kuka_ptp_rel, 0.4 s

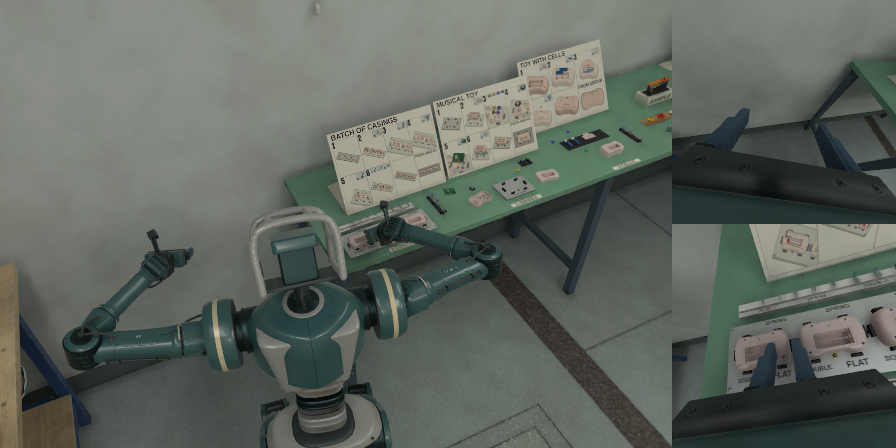R joints 79 76 -88 121 -125 46 45, 509 -285 863, 68 20 -71, 25 -97 -3, 22. L joints 24 102 -24 129 -119 36 47, 475 362 970, 82 -11 -56, -14 -99 -1, 92. Torso joints 286. Base. Camera -866 30 2242, 72 -10 -68, -19 -98 -6

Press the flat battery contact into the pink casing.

R: PTP_REL {A1 0.03, A2 -0.81, A3 0.23, A4 -0.39, A5 -0.08, A6 0.43, A7 0.28}
